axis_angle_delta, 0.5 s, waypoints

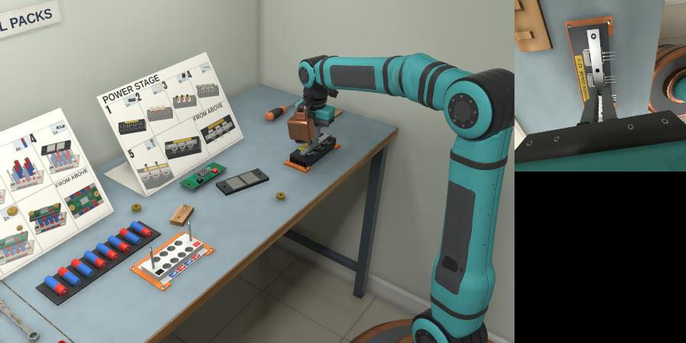R 614 233 63, 0 0 -100, -62 -78 0, 8. Camera -718 566 850, 83 -10 -55, -13 -99 -1

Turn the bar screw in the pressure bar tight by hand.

position: 0.0 0.0 0.0; rotation: 0.00 0.00 -1.00 67.4; gripper: 0.0
